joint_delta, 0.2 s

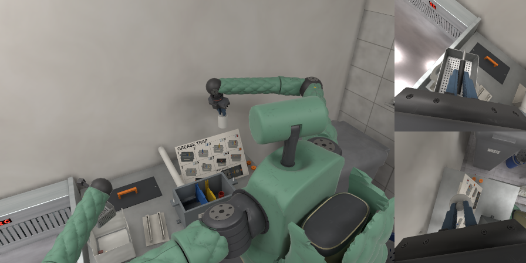R joints 95 56 -89 110 79 -107 -52, 749 -357 427, 7 -33 -94, -97 -22 0, 17. L joints 73 83 -78 128 52 -65 -114, 686 467 346, 62 8 -78, 20 -98 5, 12. Torso joints 833. Base. Camera -331 631 1304, 66 -49 -56, -63 -78 -6

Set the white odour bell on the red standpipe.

R500491479562514506573483 L508500489500497502503488 T502 B500500500
